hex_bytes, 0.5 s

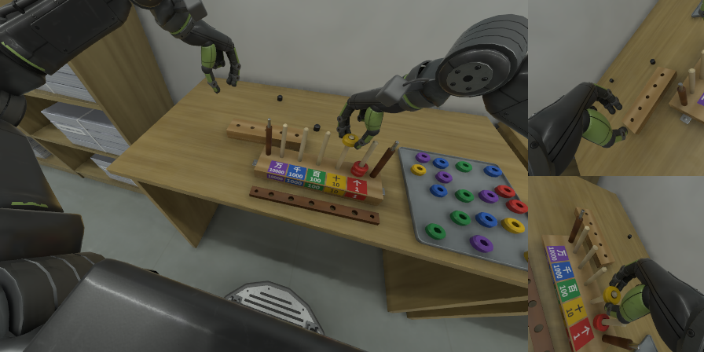R 202 282 338, 1 100 1, -40 -1 92, 28, tips 15 24 124, 24 68 125, 6 67 126, -10 43 56, -22 42 51. L -99 222 470, 2 100 2, -66 3 -75, 32, tips 15 -23 124, 24 -70 125, 6 -71 126, -10 -40 66, -21 -40 59. Base. Camera 1223, 0 78 62, 100 0 0

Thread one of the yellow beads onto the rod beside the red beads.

8177F2B47800800800DC18007E780C800800800800800800800800800800800800800800800800800800AA3800800800800800800800800800800800800800800800800800800
